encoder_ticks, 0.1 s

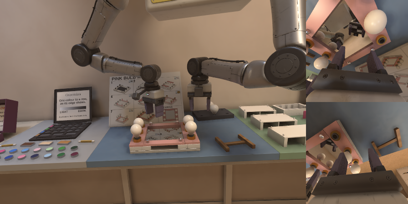R joints -26 3 -48 118 -18 -97 49, 125 -4 135, 0 -1 -100, -11 -99 1, 57. L joints 22 50 -105 129 11 -77 -122, 102 194 121, 0 0 -100, 63 77 0, 60. Torso joints 647. Base. Camera -656 9 361, 94 23 -24, 22 -97 -8
1749,2086,1506,3388,1849,945,2609,57,2301,2618,858,3521,2173,1174,657,60,647,0,0,2048

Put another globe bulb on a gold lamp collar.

1811,2173,1500,3413,1947,934,2444,58,2272,2544,949,3487,2219,1118,822,60,647,0,0,2048
